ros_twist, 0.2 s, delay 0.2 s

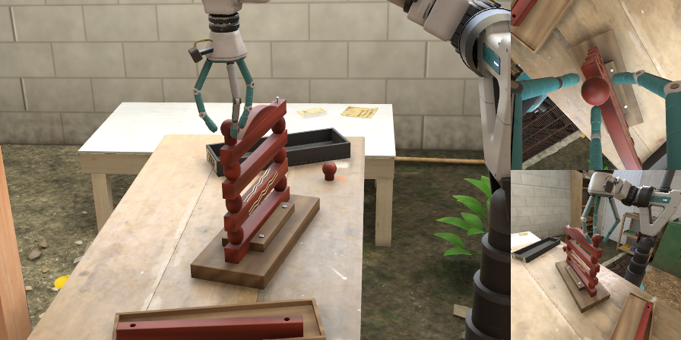R 571 -99 1056, 0 0 -100, 29 -96 0, 51, tips 0 -32 199, 28 16 200, -28 16 200. Base. Camera 494 1457 1612, 2 -92 -39, -100 0 -4

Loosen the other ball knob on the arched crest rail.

twist: {linear: {x: -0.003, y: 0.002, z: 0.002}, angular: {x: 0.01, y: 0.01, z: -0.03}}
gripper: {position: 0.018}
thumb: {thumb_x: 0.000, thumb_y: 0.028, thumb_z: -0.012}
index: {index_x: -0.038, index_y: -0.022, index_z: -0.020}
middle: {middle_x: 0.038, middle_y: -0.024, middle_z: -0.018}
cmd_vel: {linear: {x: 0.000, y: 0.000}, angular: {z: 0.00}}
